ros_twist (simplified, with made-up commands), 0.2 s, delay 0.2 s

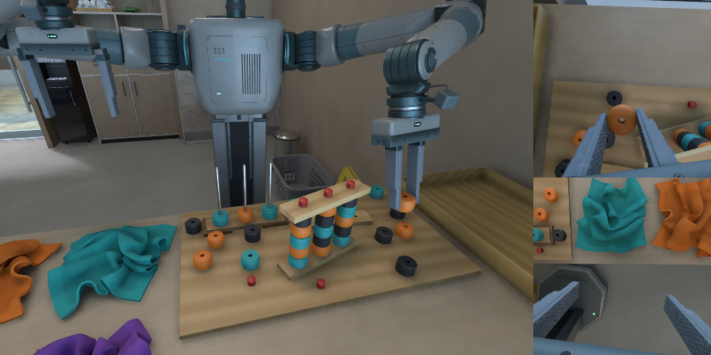R 434 -357 312, 0 0 -100, 0 -100 0, 128. L 656 317 183, 25 8 -97, 33 -94 1, 41. Base. Camera 1102 -14 495, -87 10 -48, 11 99 2

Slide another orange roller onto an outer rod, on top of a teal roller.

right_twist: {linear: {x: 0.000, y: 0.000, z: 0.000}, angular: {x: 0.00, y: 0.00, z: 0.00}}
right_gripper: {position: 0.128}
left_twist: {linear: {x: -0.083, y: -0.214, z: 0.057}, angular: {x: 0.01, y: -0.01, z: -0.14}}
left_gripper: {position: 0.001}
cmd_vel: {linear: {x: 0.000, y: 0.000}, angular: {z: 0.00}}
